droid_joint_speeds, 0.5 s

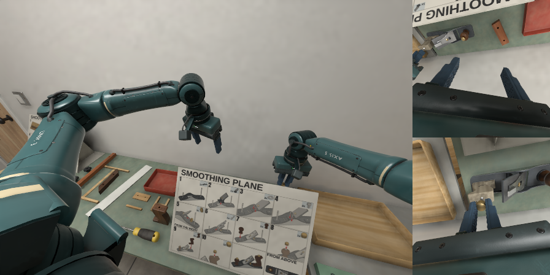R joints 90 4 -108 49 -78 77 -156, 588 -44 147, 0 0 -100, -33 94 0, 17. L joints 105 59 -89 116 89 -87 49, 456 234 322, 31 -5 -95, 15 99 0, 80. Torso joints 497. Base. Camera 107 44 597, 74 42 -53, 49 -87 0

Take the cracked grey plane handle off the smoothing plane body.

[0.07, 0.33, -0.01, 0.02, 0.03, 0.05, 0.18, 1.00, -0.29, -0.77, -0.06, -0.75, 0.23, 0.06, -1.89, 0.30, 0.001, 0.000, 0.000, 0.000]
